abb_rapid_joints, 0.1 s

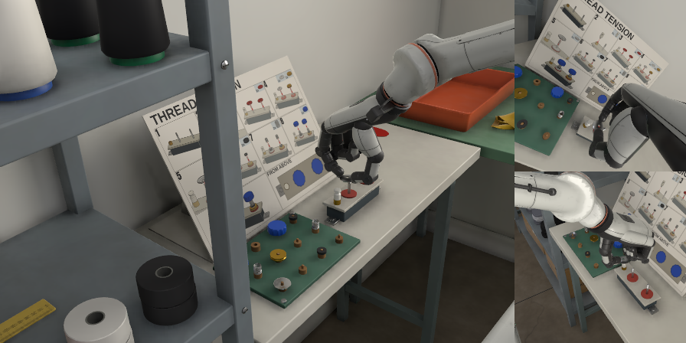R joints 1 -15 130 -9 33 -8, 527 10 87, -1 0 -100, 100 -3 -1, 9, tips 25 44 154, 26 85 157, 9 63 96, -14 59 85, -30 58 77. Torso joints 304. Base. Camera -41 831 656, 62 -62 -48, -72 -69 -5
MoveAbsJ [1.4,-15.1,129.9,-8.9,33.2,-7.6], vmax, fine, tool0;
g_MoveTo 8.8;
Set_thumb [24.6,43.7,154.3];
Set_index [25.5,85.0,156.5];
Set_middle [9.0,62.5,95.7];
Set_ring [-14.2,58.6,84.9];
Set_little [-30.4,57.6,77.3];
Set_torso [303.8];
Set_base [0.0,0.0,0.0];

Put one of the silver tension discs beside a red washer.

MoveAbsJ [6.2,-12.8,127.9,0.9,33.0,-23.0], vmax, fine, tool0;
g_MoveTo 0.0;
Set_thumb [24.7,47.6,153.0];
Set_index [26.2,81.1,154.6];
Set_middle [9.0,62.6,95.7];
Set_ring [-14.7,58.3,84.9];
Set_little [-29.8,57.5,77.3];
Set_base [0.1,-0.1,0.0];
